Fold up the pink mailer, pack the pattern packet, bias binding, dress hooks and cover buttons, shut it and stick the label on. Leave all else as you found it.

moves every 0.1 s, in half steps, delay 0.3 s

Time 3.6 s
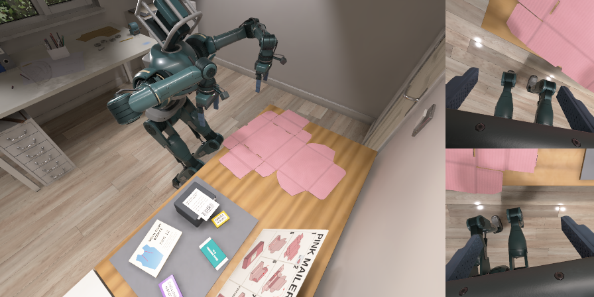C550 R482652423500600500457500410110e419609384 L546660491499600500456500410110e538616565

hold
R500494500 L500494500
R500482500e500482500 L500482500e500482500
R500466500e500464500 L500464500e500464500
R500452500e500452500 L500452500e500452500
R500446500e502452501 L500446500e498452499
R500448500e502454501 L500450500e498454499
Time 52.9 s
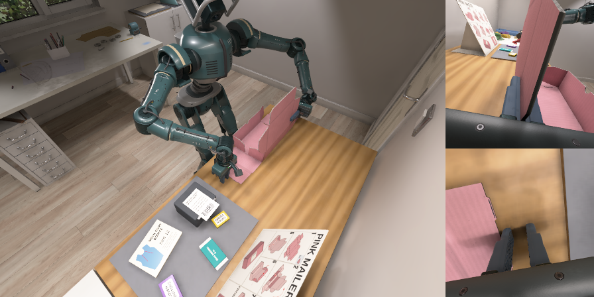C550 R498704377498600497437496422020e427631395 L576675442436500423423508563002e598636548

R506500506
R505500508
R505500508
R506500509
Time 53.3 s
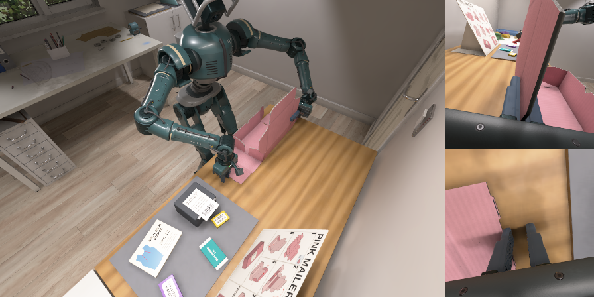C550 R499704378498600497437496422020e428631395 L576675442436500423423508563002e598636548

R500500500 L500500500500500500500
R499500497
hold
hold
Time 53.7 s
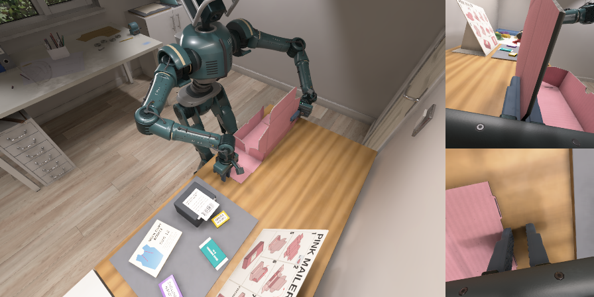C550 R499704379498600497437496422020e428631395 L576675442436500423423508563002e598636548

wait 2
R503500502
R504500505
R506498506504500498500
R504494505508500495500
R504488505511500490500
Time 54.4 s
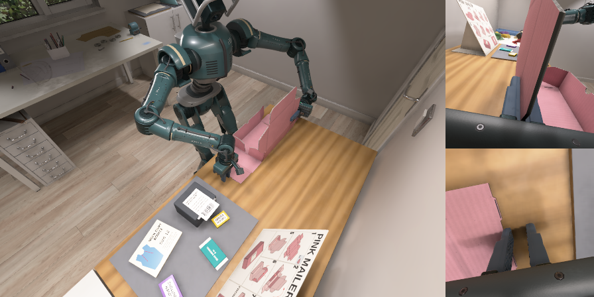C550 R499704379498600497437496422019e428631395 L576675442436500423423507563002e598636548

R504482505515500488500
R507476507517500485500
R509474508518498486500
R510472511518498486500
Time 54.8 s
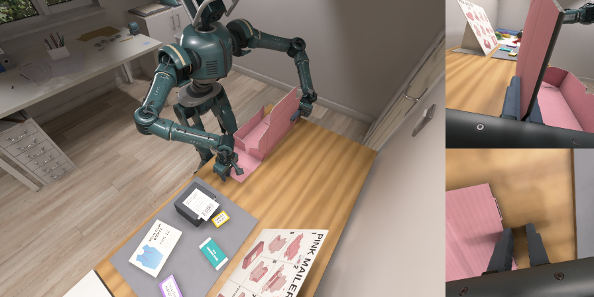C550 R499702379502600502437503423019e426631395 L576675443436500423423507563002e598636548

R510474511516500486500
R508482510511500490500
hold
hold
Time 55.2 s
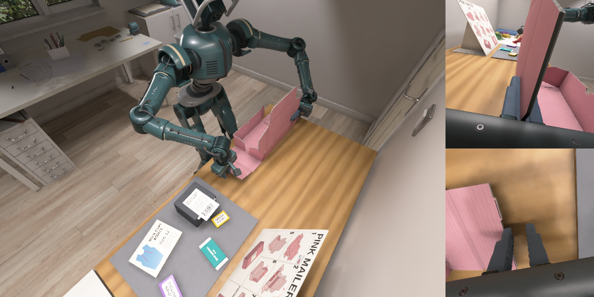C550 R500697380511598514438518424019e423631395 L577675443436500423423507563002e598636548

hold
R514490518506500494508
R524482534511500490516
R528480541516500486500
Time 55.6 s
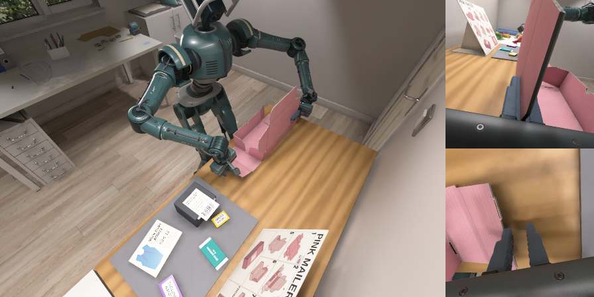C550 R501695381513598517438522424019e423630396 L577675443436500423423507563002e598636548

R528488539517500487513
R522494528517500487500
R517490522517498485509
R514490518517498485500
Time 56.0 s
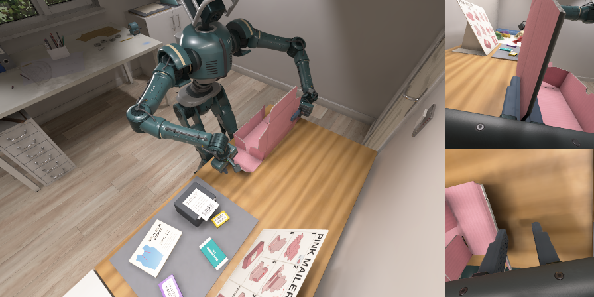C550 R505691386520595524440531427039e422631396 L577675443436500423423508563002e598636548

R514492518518500486509
R515492517518500486500
R516492520518500486511
R520492524518500486500
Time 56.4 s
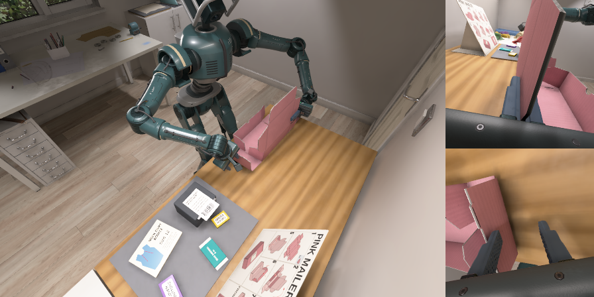C550 R508689390529589535444546431056e421632396 L576675443436500423423507564002e598636548

R526494530517500487513e502506501
R526496533516500486500e504508500
R528496534516500486505e504508500
R529494537515500488500e506514502
